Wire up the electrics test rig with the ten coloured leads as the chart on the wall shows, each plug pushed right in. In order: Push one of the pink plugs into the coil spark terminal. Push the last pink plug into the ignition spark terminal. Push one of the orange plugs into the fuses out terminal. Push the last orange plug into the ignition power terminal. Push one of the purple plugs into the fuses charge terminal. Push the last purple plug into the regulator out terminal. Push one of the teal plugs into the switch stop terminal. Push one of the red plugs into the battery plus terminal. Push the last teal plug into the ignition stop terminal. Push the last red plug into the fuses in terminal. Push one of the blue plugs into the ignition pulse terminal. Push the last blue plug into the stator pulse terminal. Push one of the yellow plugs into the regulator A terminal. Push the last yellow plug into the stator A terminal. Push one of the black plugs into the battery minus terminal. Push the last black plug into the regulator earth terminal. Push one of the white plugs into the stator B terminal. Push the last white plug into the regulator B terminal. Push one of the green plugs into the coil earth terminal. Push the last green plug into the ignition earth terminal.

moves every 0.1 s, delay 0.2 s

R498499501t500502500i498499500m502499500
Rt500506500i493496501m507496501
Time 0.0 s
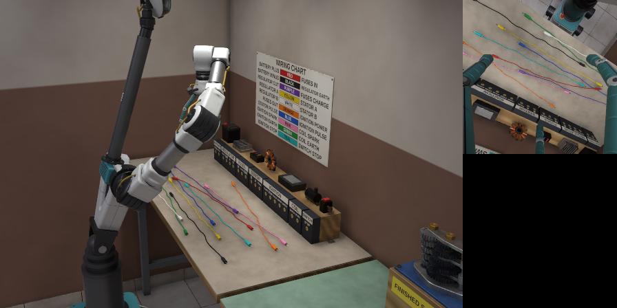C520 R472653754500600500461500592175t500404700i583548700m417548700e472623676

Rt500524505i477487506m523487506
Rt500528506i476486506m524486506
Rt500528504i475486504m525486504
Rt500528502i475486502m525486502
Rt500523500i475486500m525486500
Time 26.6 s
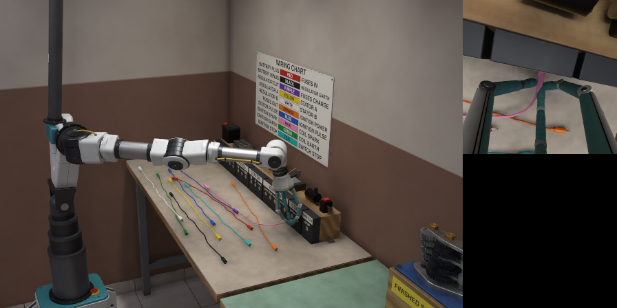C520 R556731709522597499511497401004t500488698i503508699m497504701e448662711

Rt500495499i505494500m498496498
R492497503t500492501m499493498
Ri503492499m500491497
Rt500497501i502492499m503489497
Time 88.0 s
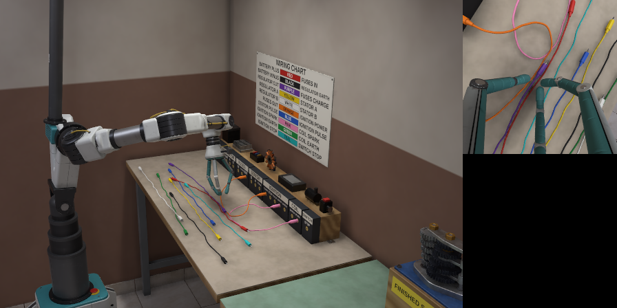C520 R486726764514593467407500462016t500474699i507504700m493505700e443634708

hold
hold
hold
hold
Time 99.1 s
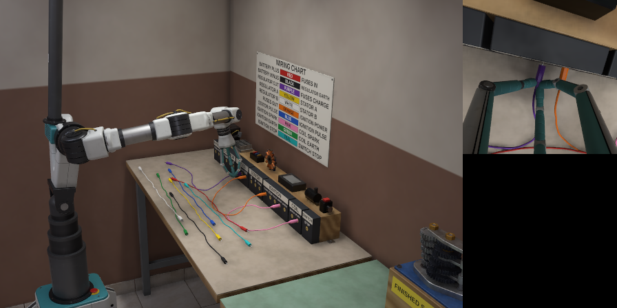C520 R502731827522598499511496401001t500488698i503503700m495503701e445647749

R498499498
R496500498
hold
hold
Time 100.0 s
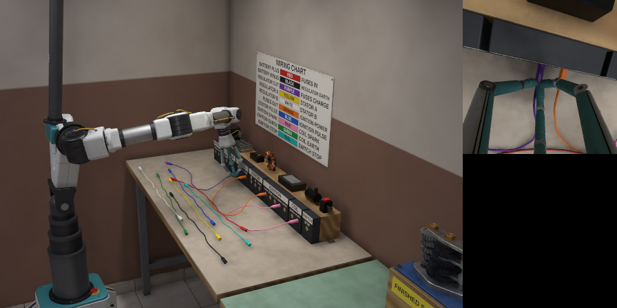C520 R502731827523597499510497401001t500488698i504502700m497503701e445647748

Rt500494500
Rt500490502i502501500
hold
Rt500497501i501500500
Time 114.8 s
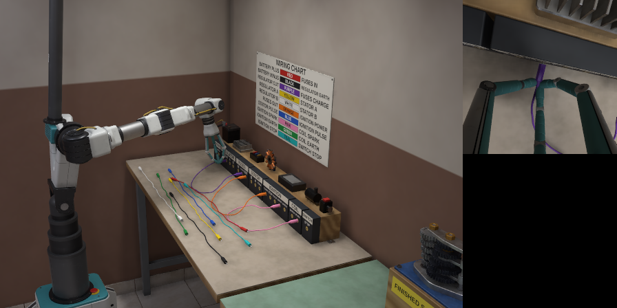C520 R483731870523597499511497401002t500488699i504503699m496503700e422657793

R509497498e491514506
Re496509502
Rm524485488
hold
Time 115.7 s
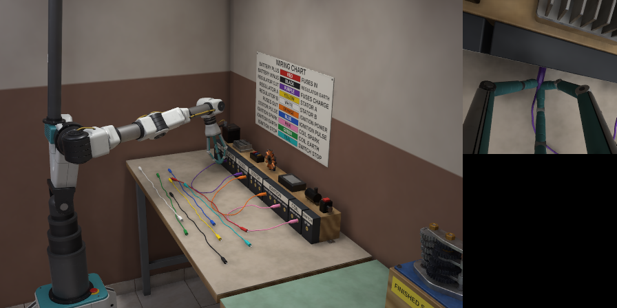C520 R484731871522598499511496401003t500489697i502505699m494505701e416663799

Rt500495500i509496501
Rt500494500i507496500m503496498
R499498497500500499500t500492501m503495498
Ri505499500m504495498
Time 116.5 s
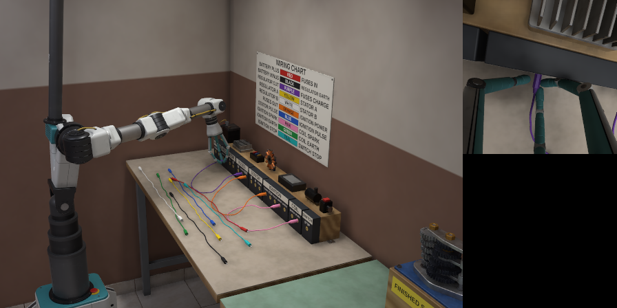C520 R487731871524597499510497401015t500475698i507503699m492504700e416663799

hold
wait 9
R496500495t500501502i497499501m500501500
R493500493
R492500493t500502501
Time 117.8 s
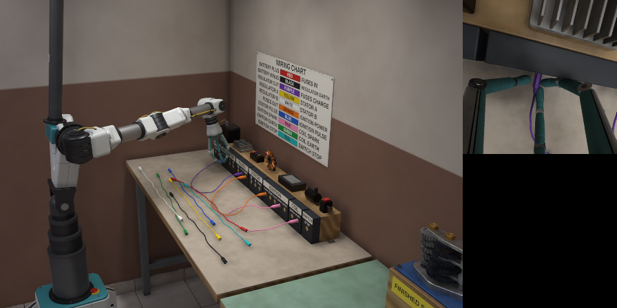C520 R487731871524597499510496401015t500476698i508503699m492504699e416663799

Rt500505500i496498500
R494499498t500501500m500499500
Rt500504499i495497498m505496498
Rt500509497i489494494m512493495
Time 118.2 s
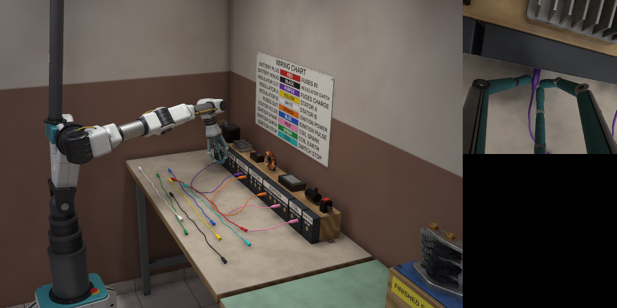C520 R486731870524597499510497401011t500478700i504502700m492505699e423655793

hold
Rt500509498i488494495m511495496
Rt500509498m511495496
R498496499i488494495
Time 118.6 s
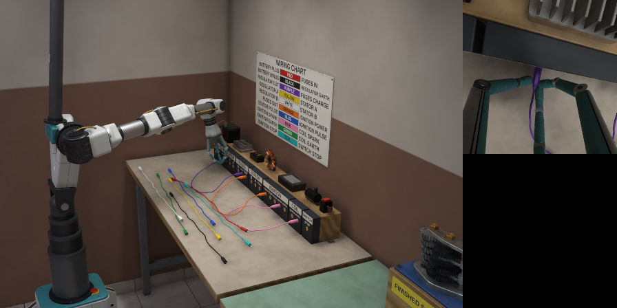C520 R485732870524597499510497401006t500480699i503500699m495502698e423655792

R499495500t500509497i487494494m511495495
R503495502t500510497i486493494m513494495
R505496501e476529524
Rt500512496i484491492m515493493e477527523
Rt500512496i483489491m518491492
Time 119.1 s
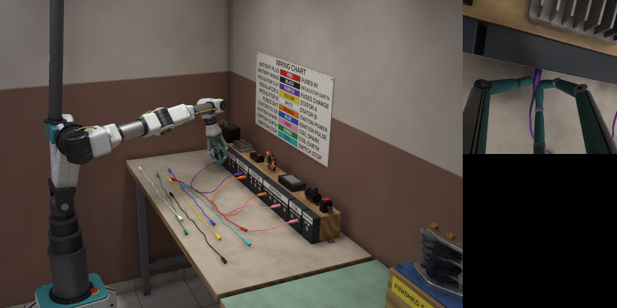C520 R486731870523597499511496401006t500481699i502502699m494502699e422656794

Rt500514496i482487490m519490491
Ri482486490m520490491
hold
R501497497t500514495m521490490
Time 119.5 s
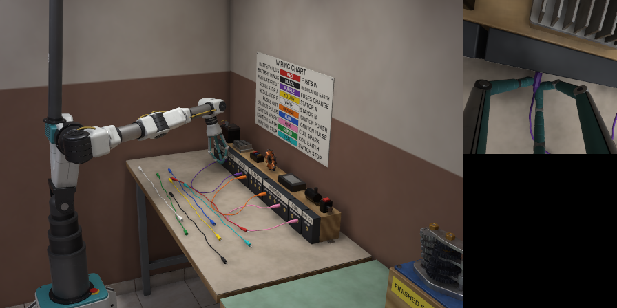C520 R486731871523597499511496401005t500482698i500503699m494502699e416662799

Rt500515495
hold
Rt500494500i506501500m499503501
hold
R501497497t500495499i505501500
Rt500494500
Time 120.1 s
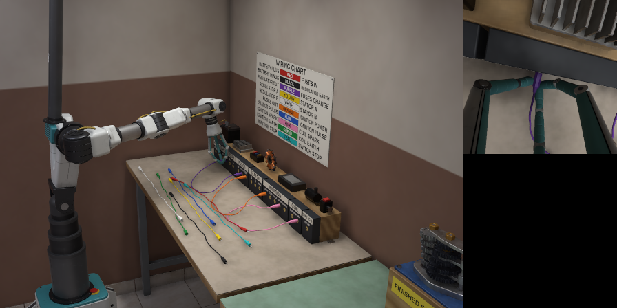C520 R487731871523597499511496401009t500479698i504503699m493503700e416662799

Rt500498500i504501501
Rt500500501i506501502
Ri509501502m499499499
Ri510501501
Ri510499501m499498498
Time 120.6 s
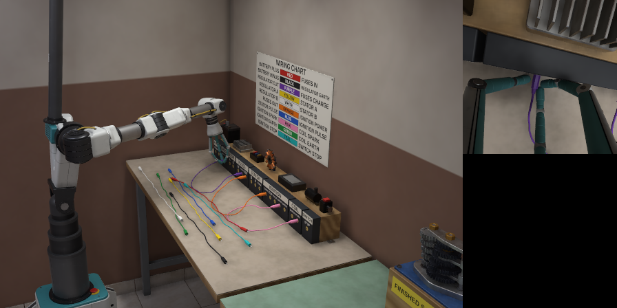C520 R488731871524597499510497401015t500475698i506505700m493505700e416662799

Ri509498501
Ri510497502m500497500
Rm501497501
Rm503497501
Ri507498501m504497501
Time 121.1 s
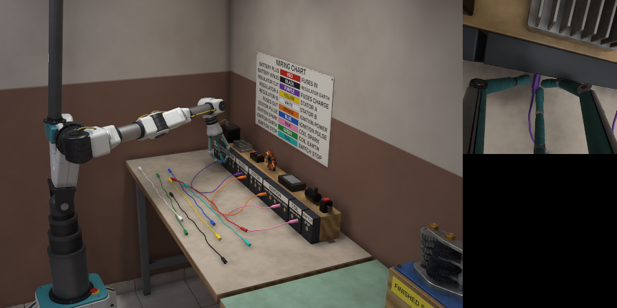C520 R487731871524597499510497401016t500475699i507505699m491504699e416662799

Rm504498500
Rt500500501i497497500m502500499e503500497
R496499495t500503501i495496500
R491498494
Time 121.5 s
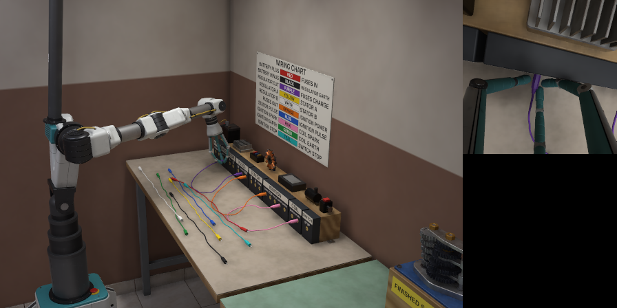C520 R487731871524597499510497401015t500475699i507505700m493504701e416662799

R489498494t500505500m501499499
R491497495t500503499i495497498m504497498
Rt500508497i488493494m512493495
Rt500509497i487493494m513493495
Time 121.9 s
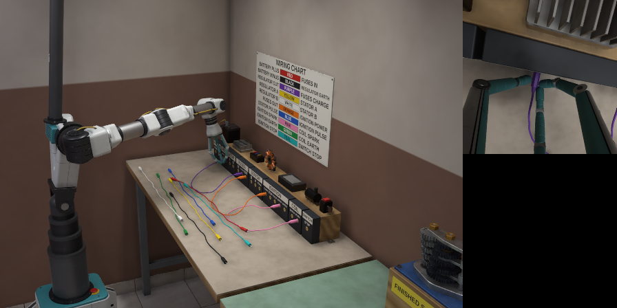C520 R487731870524597499510497401010t500478700i504502700m493504700e421656794

Rt500506498i489495495m510496496
Rt500507498i487494494m511495495
Rt500509497i485493493m513494494
Rt500511497i484492492m514493494
Ri483492492
R499499500t500512497i481491491m516492493
R503498501t500514496i479490490m518491492
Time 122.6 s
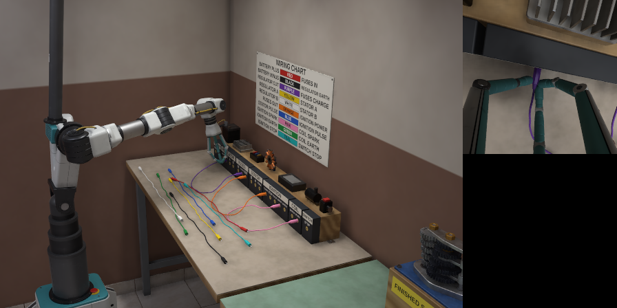C520 R486731870524597499510497401006t500479699i504500700m495501699e423655792

R505499501t500515496i478489489m520491491
hold
R504499498
Rm519490491
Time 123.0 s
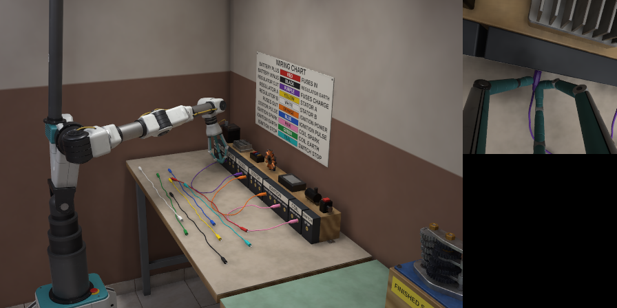C520 R486731871523597499511497401004t500481698i501502699m496501698e420658796

Rt500513496
hold
hold
Rt500493500i505502500m497503501
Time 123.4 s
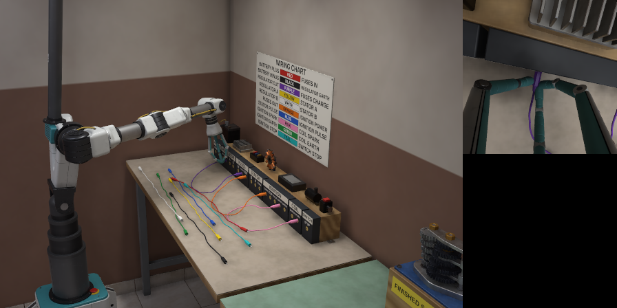C520 R486731871523597499511496401005t500481698i502502700m495501698e417662798

Rt500494500
Rt500494500i505502500
Rt500496500m500502501
Rt500499500i507502501m500501500
Rt500502500i508501501
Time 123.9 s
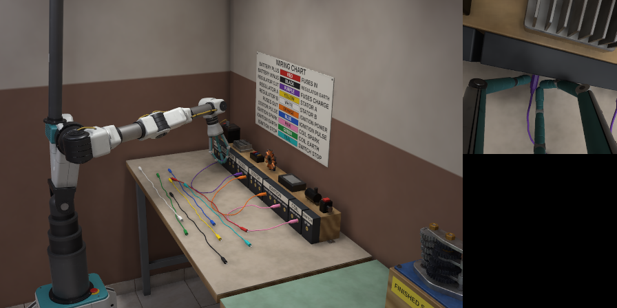C520 R488731870524597499510497401014t500475698i504504699m492504699e417662798

Rt500503500i509500501m500499500
Ri511499501m500499500
Rt500501500i512498502
Ri513498503
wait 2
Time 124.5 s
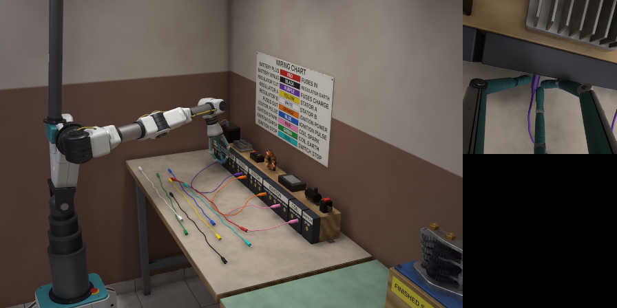C520 R488731871524597499510497401014t500476698i506505699m492505700e417662799

Rt500497502m501499500
Rt500497501i507498501
Rm502498499
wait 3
Ri506499501m502498499
hold
Rm501498499
hold
Rm500498500
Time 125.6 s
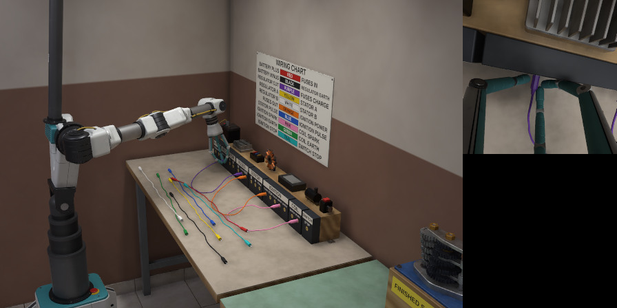C520 R488731871525597499510497401015t500474699i505506700m493504699e417662799

hold
Rm499499500
Rm499499500
R497499496t500504500i497495500m504498500e505497496
R494500494
R491501493t500504501m505498500
Rt500502500i496497498m504498499
Rt500507498i490495495m509496496
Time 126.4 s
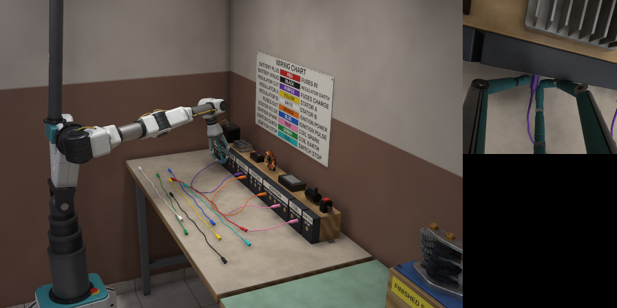C520 R488731870524597499510497401011t500476699i505502700m494503700e418660797

Rt500511496i485493493m514493493
Rt500513495i483492492m516493492
R497498498t500513496i482492492m517493492
Rt500514496i480491491m519493492
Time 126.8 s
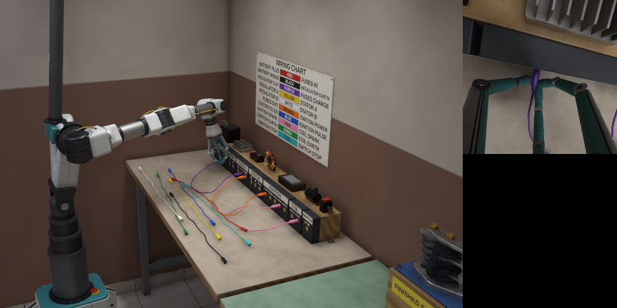C520 R486731869524597499511497401007t500478699i504499699m496499699e423656792

Rt500515496i478491490m520492491
R497497498
R497495499
R500494500t500515495
R504495501m520493491
R505495500
hold
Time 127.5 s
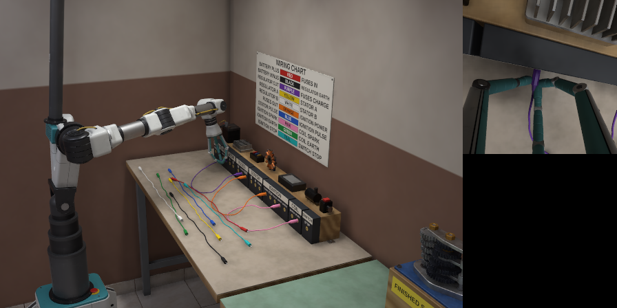C520 R486731870524597499511497401006t500479699i504499699m496498698e422656793

hold
R503496497
hold
hold
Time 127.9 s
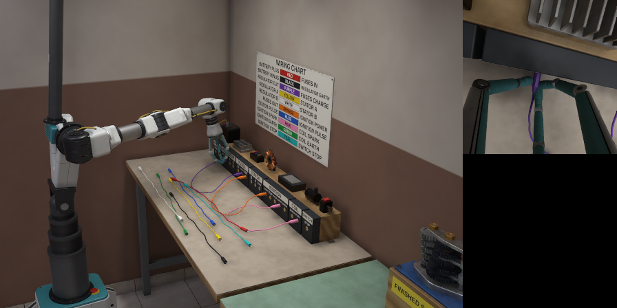C520 R487731870523597499511496401005t500481698i501501699m494500699e417662798

hold
hold
Rt500494500i506503501m499504500
hold
Rt500494500
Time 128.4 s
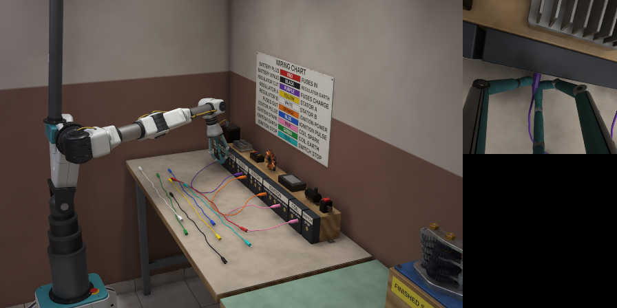C520 R487731870523597499511496401005t500481698i501501699m494500699e416662799

Rt500496500i506502501m500501500
Rt500500499i508500500
Rt500502500i508498500
Ri510497501
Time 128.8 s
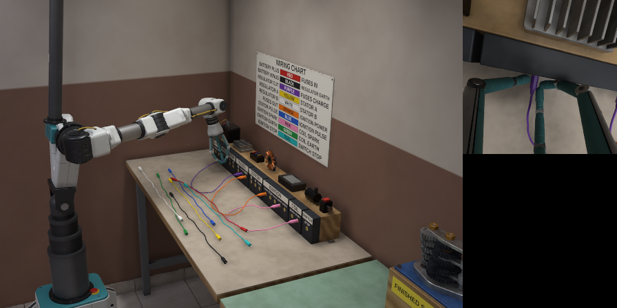C520 R488730870524597499510497401015t500473698i503504699m492504700e416662799

Rt500502501i512498502
Rt500501500i514499503
hold
Ri514499503
Ri514499503
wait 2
Rt500497502i511499502
Ri511498502
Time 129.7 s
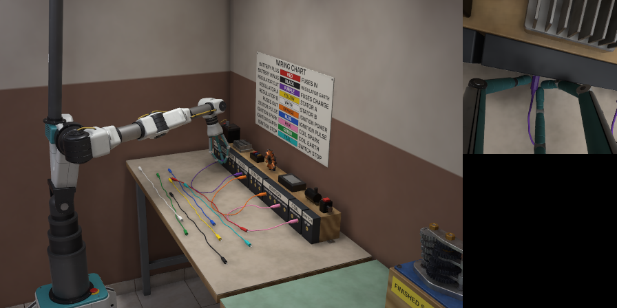C520 R488731871525597500510497401015t500475698i505506700m492505700e416662799

Ri510498501
Rm501499499
Ri509497501
hold
Rm501498500
Ri510498502m502498500
hold
Ri511498502
Rm501500500
Ri510498501
Rm500500499
Ri509497501
R496499495e511492490
R491499492i510498501
R486498490
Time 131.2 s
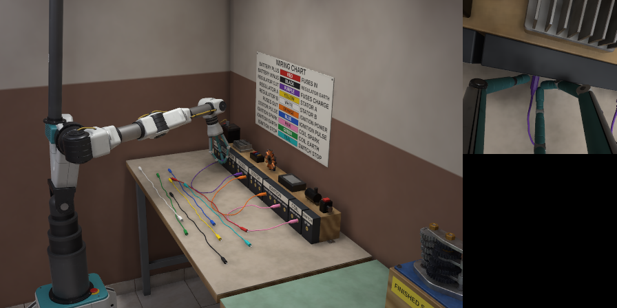C520 R488731871525597499510497401016t500473700i504506699m492504699e416662799

R487497491m500500501
Ri498502501
R493498498t500501500i493502500
Rt500502499i493501499
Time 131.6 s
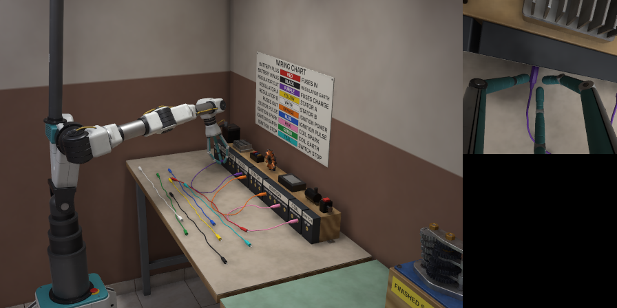C520 R485731868525597499510497401020t500472700i513504700m492504700e424654790

Ri495500499
Rt500501500
hold
hold
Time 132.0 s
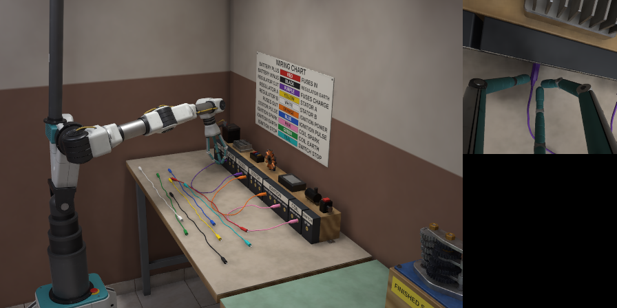C520 R485730868524597499510497401016t500473699i505505700m492504700e425653789

Rt500500501
hold
hold
Rt500500499
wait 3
R491487497500501499500
R485476492500503498500
R479467478500511496500i501500500e516461469
R477466461500518494500e519453458
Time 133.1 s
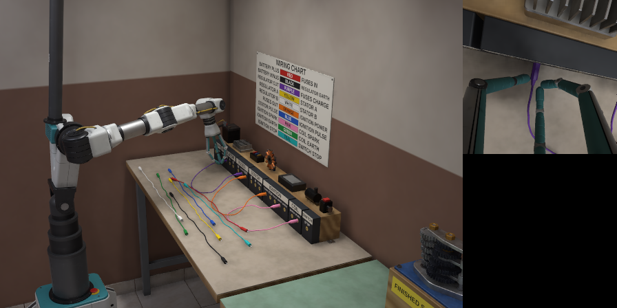C520 R484730868524597499510497401016t500473699i505505700m492504700e425652789

R485475444500521494500i502499500e523458448
R496485430500520496500
R505495422500517498500
R510499419500516499500i501500500
